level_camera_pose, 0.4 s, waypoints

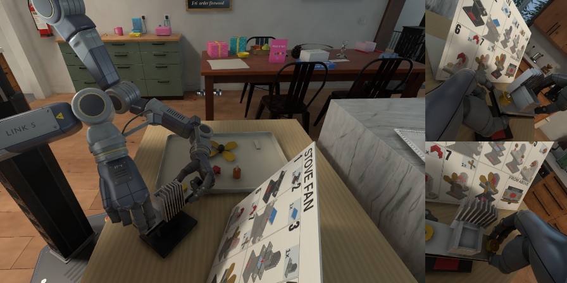R -150 384 288, 0 100 0, 55 0 -84, 21, tips 13 29 124, 23 66 125, 6 65 125, -9 40 62, -21 40 56. L -77 414 384, -60 17 -78, -79 0 61, 28, tips 16 -19 124, 16 -79 125, 7 -45 63, -10 -43 56, -22 -42 51. Base. Camera 497, 0 56 83, 100 1 0
R463596322500600500555500416021t500500500i500500500m500500500r500500500l500500500 L481603346440517422421500561028t500500500i500500500m500500500r500500500l500500500 B500500500

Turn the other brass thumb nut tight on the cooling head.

R462596322500600500591500458024t501498500i501501500m500501500r500500504l500500502 L481603346440517422421500561013t504466489i503534490m500501501
